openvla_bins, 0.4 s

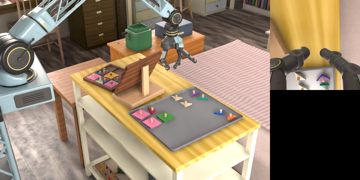R 197 -132 1930, 4 86 51, 93 -22 30, 21, tips 0 -23 176, 30 126 156, 0 21 179, -30 126 156. Base. Camera 983, -4 -86 -51

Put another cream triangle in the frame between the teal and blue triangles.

151 155 89 132 201 172 34 128 128 128 128 128 128 128 128 128 128 128 128 128 128 128
